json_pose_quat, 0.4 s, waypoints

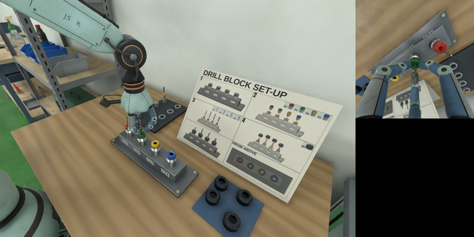R 358 -141 116, 0 0 -100, 91 40 0, 21, tips 0 -18 147, 16 9 147, -16 9 146. Base. Camera 107 -513 481, 62 51 -59, 65 -76 1
{"arm": {"position": [0.358, -0.141, 0.116], "rotation": [0.002, -0.546, -0.838, 0.001], "gripper": 0.021, "thumb": [0.000, -0.018, 0.147], "index": [0.016, 0.009, 0.147], "middle": [-0.016, 0.009, 0.146]}, "base": [0.000, 0.000, 0.000]}

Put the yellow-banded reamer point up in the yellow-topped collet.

{"arm": {"position": [0.363, -0.138, 0.175], "rotation": [0.005, -0.549, -0.836, -0.001], "index": [0.017, 0.010, 0.147], "middle": [-0.016, 0.010, 0.146]}}
